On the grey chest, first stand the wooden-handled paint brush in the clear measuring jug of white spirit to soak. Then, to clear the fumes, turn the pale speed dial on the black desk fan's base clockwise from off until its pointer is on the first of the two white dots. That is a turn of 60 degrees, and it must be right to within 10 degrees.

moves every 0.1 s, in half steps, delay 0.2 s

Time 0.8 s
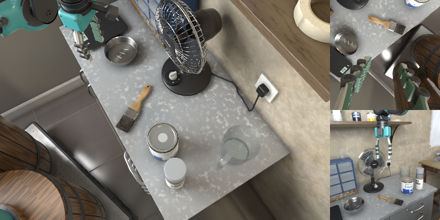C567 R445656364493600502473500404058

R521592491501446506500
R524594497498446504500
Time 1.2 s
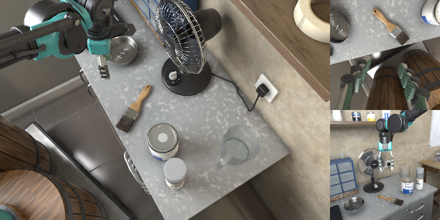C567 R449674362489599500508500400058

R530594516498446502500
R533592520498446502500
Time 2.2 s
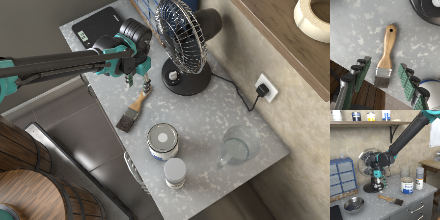C567 R466723371491598485586500449058

hold
hold
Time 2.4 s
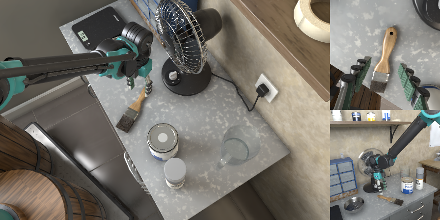C567 R467727371492598485588500453058

hold
hold
hold
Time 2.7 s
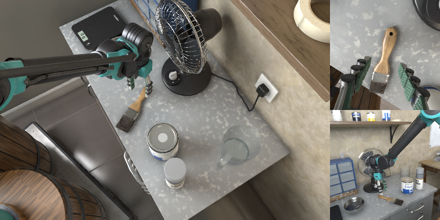C567 R467727371492599485588500452058

R498494498
hold
R498496500
R498498500
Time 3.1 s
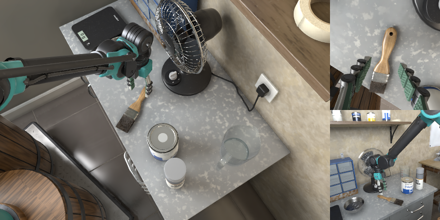C567 R467726371492599485588500452058

hold
R498500498
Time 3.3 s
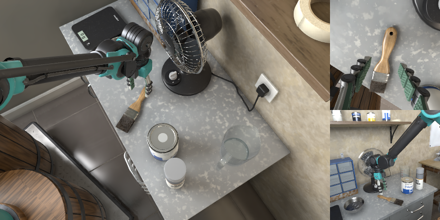C567 R467726371492599485588500452058

R498512498
R500526496
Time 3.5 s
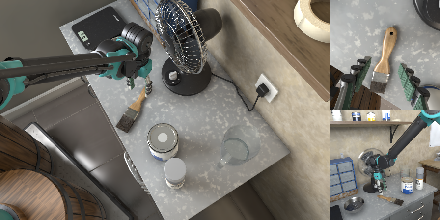C567 R467726371492599485588500452058

R499538494
R497544492
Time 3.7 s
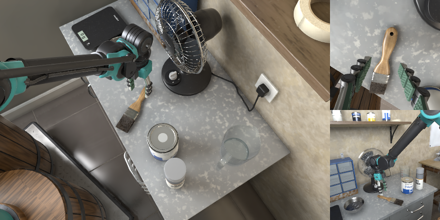C567 R467729371492599485588500452058

R495540493
R497532494
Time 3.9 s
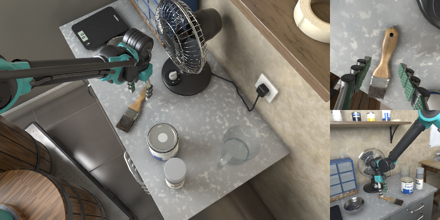C567 R467735370492599485588500452058

R498520496
R498510498
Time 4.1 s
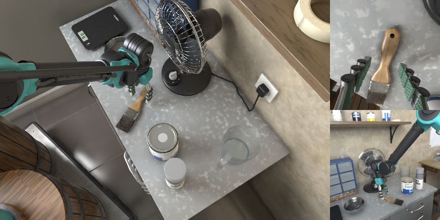C567 R466738370492599485588500452058

R498502498
hold
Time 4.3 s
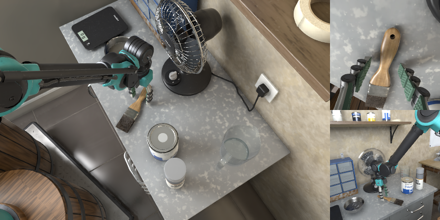C567 R466740369492599485588500452058

R500498498500498500460
R498498500500498500460
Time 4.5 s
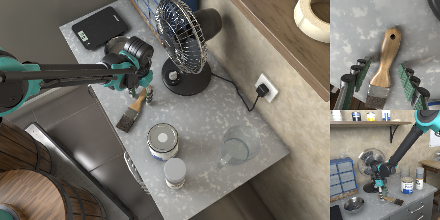C567 R466740369492599485588500452058

R498496500500500500460
hold
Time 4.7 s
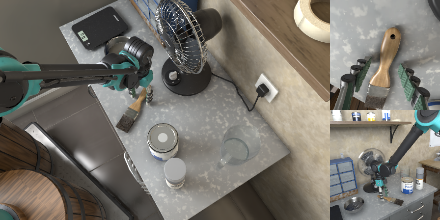C567 R466740369492599485588500453058

hold
R500498498500500500460
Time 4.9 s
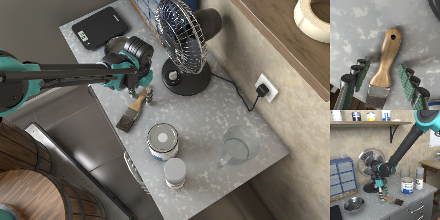C567 R466740369492598485588500453053

R500498498500500500460
R498498500500500500472
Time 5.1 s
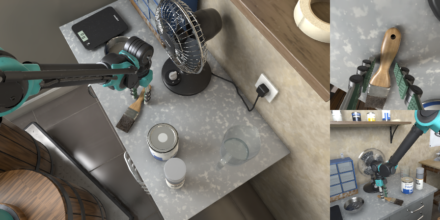C567 R466740369492598485588500453028

hold
hold
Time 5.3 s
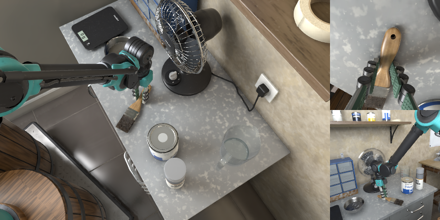C567 R466740369492598485588500453024

R500496498
R500490498
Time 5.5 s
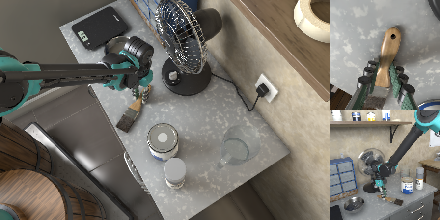C567 R466740369492598485588500453023

R498482500
R498468500
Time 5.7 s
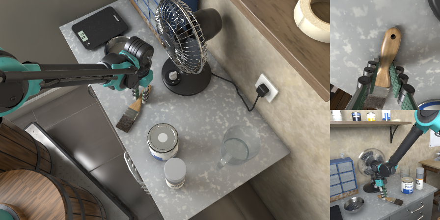C567 R466740369492598485588500453023

R498454500
R500440498
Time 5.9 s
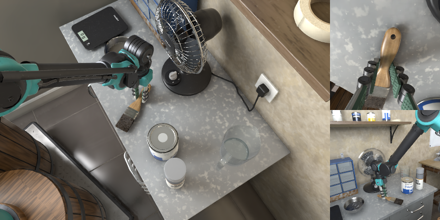C567 R466737369492598485588500453023

R498434498
R498444498
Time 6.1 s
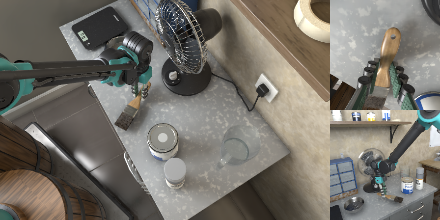C567 R466731369491598485588500453023

R498462500
R500482500
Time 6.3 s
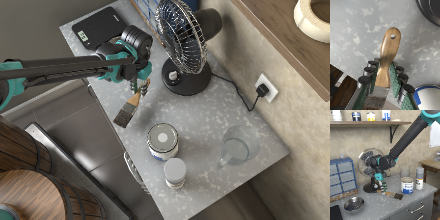C567 R466726369491598485588500453023

hold
hold
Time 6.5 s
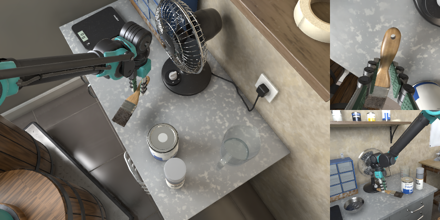C567 R466723369492598485588500453023

R498496498
R498494498
R500484498
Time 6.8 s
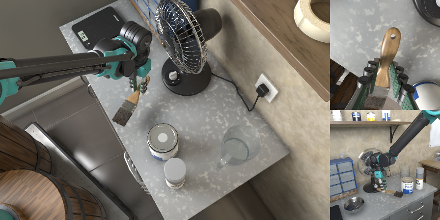C567 R466723369492598485588500453023

R502470496
R509446489504498498500
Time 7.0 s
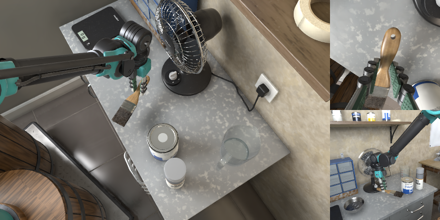C567 R466722369492598485588500453023

R517428478507496495500
R530420462513494492500
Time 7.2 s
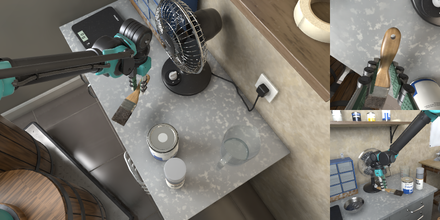C567 R467719369492599485588500453023

R541420453517490492500
R550424446521488489500
